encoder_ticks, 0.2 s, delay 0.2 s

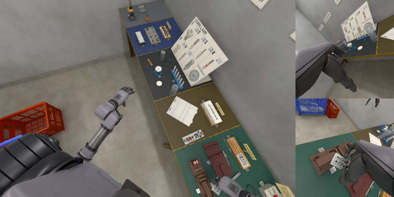R joints -34 61 105 87 -59 -79, 221 -452 75, -10 -12 -99, 19 97 -14, 20, tips 15 22 108, 23 71 110, 5 43 66, -12 41 59, -27 38 54. L joints -29 6 124 1 -38 5, 380 290 160, 34 0 -94, -94 0 -34, 96, tips 15 12 123, 26 -105 124, 5 -106 125, -16 -106 122, -40 -102 103. Torso joints 598. Base. Camera 208 29 885, 31 19 -93, 52 -85 0
1658,2737,3241,3032,1382,1148,20,15,22,108,23,71,110,5,43,66,-12,41,59,-27,38,54,1720,2114,3459,2055,1615,2106,96,15,12,123,26,-105,124,5,-106,125,-16,-106,122,-40,-102,103,598,0,0,2048

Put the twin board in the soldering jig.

1740,2655,3199,3006,1129,850,6,16,25,108,23,67,108,5,43,67,-11,41,59,-27,38,54,1720,2115,3459,2056,1615,2107,96,15,12,123,26,-105,124,5,-106,125,-16,-106,122,-40,-102,103,598,0,0,2048
